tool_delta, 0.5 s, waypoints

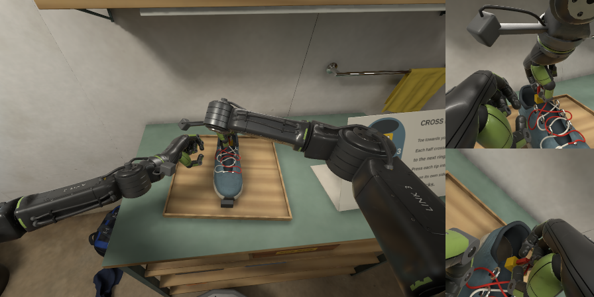R 16 449 483, 18 98 6, 3 -7 100, 6, tips 18 32 106, 18 62 107, 7 43 71, -10 41 62, -22 40 56. L -61 428 403, 68 65 33, -1 46 -89, 2, tips 18 -35 107, 18 -60 108, 6 -44 74, -10 -40 66, -21 -39 59. Base. Camera 573, 0 71 70, 100 0 0

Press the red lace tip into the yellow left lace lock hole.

R499499495500500500499t500500500i500499500m499500505r500500503l501500501 L501500498499500499501t500500500i500500500m500500500r500500500l501499500 B500500500
